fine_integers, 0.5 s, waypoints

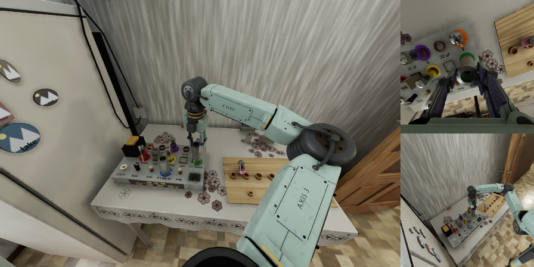R 637 193 165, 0 0 -100, -9 -100 0, 41. Base. Head 20 38. Camera 237 30 565, 74 27 -62, 34 -94 0
63743,19305,16499,31336,-1446,9,4084,0,0,0,3502,6628

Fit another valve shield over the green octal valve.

63745,19307,13600,31340,-1436,23,3124,1,8,2,3510,6628
